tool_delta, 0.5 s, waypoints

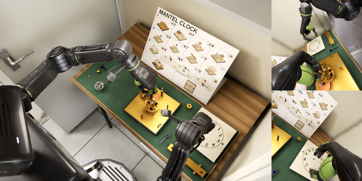R 168 874 313, 0 100 -1, 68 0 73, 42, tips 15 18 124, 24 75 125, 6 75 125, -10 40 66, -21 39 60. L -24 840 468, 0 100 0, -85 -1 53, 5, tips 15 -36 124, 24 -56 125, 6 -57 125, -10 -43 56, -22 -42 51. Base. Camera 1007, -7 87 49, 100 8 0

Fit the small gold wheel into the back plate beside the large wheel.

R499500500500500500501t500500500i500500500m500500500r500500499l500499499 L524455538501499521495t499491497i499505498m500504498r500500500l501500501 B500500500
